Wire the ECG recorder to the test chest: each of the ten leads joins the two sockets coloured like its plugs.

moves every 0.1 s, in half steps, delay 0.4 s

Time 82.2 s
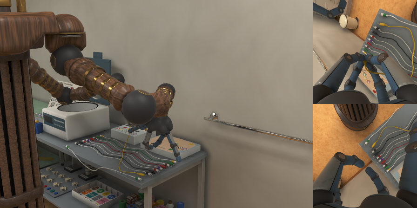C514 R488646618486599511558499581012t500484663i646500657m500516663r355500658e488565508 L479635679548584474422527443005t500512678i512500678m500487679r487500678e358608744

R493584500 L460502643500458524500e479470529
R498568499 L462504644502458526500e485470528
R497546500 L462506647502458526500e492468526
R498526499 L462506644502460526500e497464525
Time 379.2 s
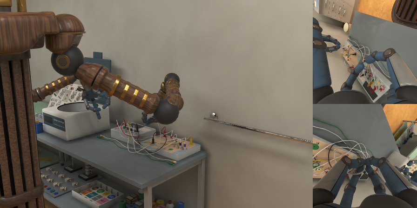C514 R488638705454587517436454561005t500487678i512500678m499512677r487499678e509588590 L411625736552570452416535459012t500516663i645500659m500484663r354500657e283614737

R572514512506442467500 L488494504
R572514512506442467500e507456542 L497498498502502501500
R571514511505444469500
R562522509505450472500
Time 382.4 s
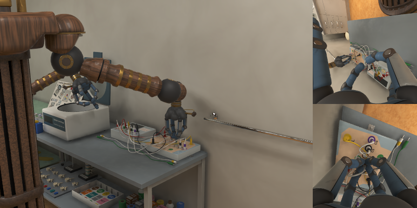C514 R526665714499600500406499467006t500487678i512500678m499512677r487499678e510576612 L399620743551570451415550483012t500516663i645500659m500484663r354500657e275610736

R502498480
R504498473
R504500473
R502500480
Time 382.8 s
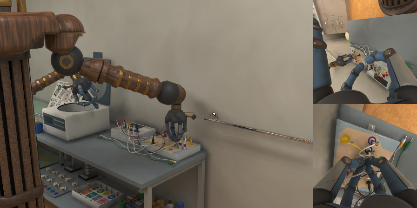C514 R526667713499600500406499467006t500487678i512500678m499512677r487499678e510577611 L399620743551570451415550483012t500516663i645500659m500484663r354500657e275610736

hold
R501498496t500529479i460500466m501461467r542501465
R498498506t500532475i456500460m501457461r546501459
R498496513t500535472i453500455m501454456r549501453 L500498497
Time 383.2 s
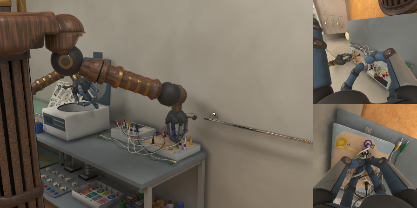C514 R526667709500600500406500467006t500487678i512500678m499512677r487499678e511578606 L399620743551570451415550483012t500516663i645500659m500484663r354500657e275610736

R497490518t500533474i455500458m501456459r547500457
R498482520t500528480i460500467m501461468r542500466
R497476515t500525483i464500472m501465473r538500471e500482524
R498474506
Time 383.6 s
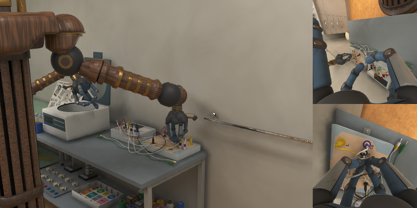C514 R526667709499600500406500467005t500487678i512500678m499512677r487500678e511578608 L399620743551570451415550483012t500516663i645500659m500484663r354500657e275610736

R498480499m501465472
R498488496
hold
hold
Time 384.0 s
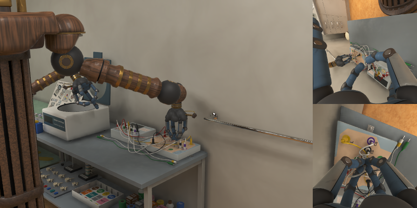C514 R526664713500600500406500467006t500487678i512500678m499512678r487499679e511575611 L399620743551570451415550483012t500516663i645500659m500484663r354500657e275610736

hold
R501500498
R501502498
R501506498
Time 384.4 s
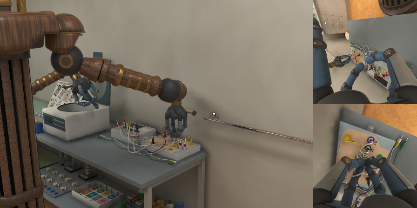C514 R526662713500600500406500467006t500487678i512500678m499512677r487499679e511574611 L399620743551570451415550483012t500516663i645500659m500484663r354500657e275610736

R500510497
R498516499
R498520499
R500522497
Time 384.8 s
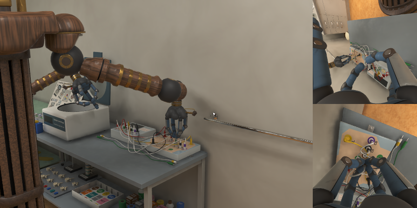C514 R526662713499600500406500467006t500487678i512500678m499512677r487499679e511575611 L399620743551570451415550483012t500516663i645500659m500484663r354500657e275610736

R500522497
R500522497
R500522497
R500524497t500527481i462500469m501463470r540501468
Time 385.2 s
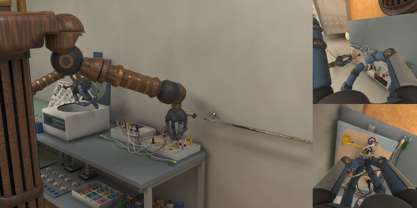C514 R526667713499600500406499467006t500487678i512500678m499512677r487499679e510577612 L399620743551570451415550483012t500516663i645500659m500484663r354500657e275610736

R500526497t500530477i458500463m501459464r544501462
R500532497t500533474i454500458m501455459r548500456
R500532497t500534472i453500455m501453456r549500453
R501528498t500534473r549499454
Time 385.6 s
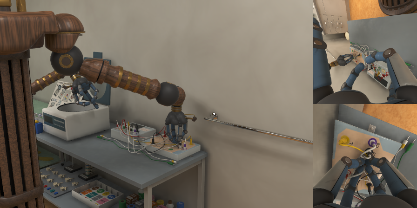C514 R526670713500600500406500467006t500487678i512500678m499513677r487500678e509579612 L399620743551570451415550483012t500516663i645500659m500484663r354500657e275610736

hold
hold
R501520498t500530477i456499461m501457462r545499460
R501512498t500516489i474499481m501474481r527499480e500496510
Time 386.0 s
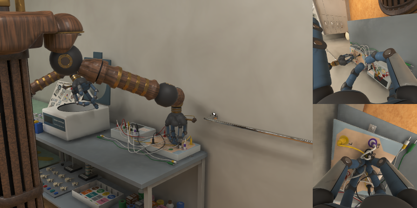C514 R526672713500600501406500467005t500488677i512501677m499513677r488501678e508580612 L399620742551570451415550483012t500516663i645500659m500484663r354500657e276610736

R501504498t500498499i499499497m501498497r502499497
R498500499t500491502i508499501m501507501r492499501
R498498499t500491502i509499501m501508501r491499501
Rt500493502i508499502m500508502r490498502
R501494498t500498501i507498502m500503501r492498502
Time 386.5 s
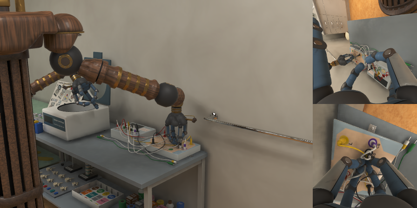C514 R526672713500600500406500466006t500488677i513501678m499514677r487501678e509579612 L399620743551570451415550483012t500516663i645500659m500484663r354500657e276610737

R502490497i506498502r494498502
R502472497t500501500i505498502m500499500r496497502
R502448497
R502424497i503498502r500497500
